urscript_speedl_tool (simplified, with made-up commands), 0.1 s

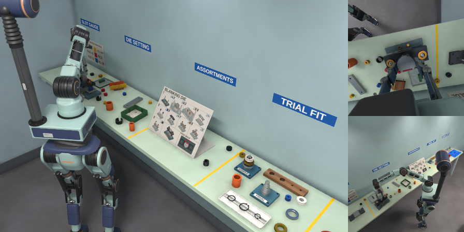R -659 912 2048, -1 100 0, -74 -1 67, 56. Base. Camera 1089, 0 53 85, 100 0 0

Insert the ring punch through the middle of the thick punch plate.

speedl(in_tool([0.004, 0.000, 0.082, 0.00, 0.00, 0.00]), a=5)
rq_move(168)
set_base([0.000, 0.000, 0.00])
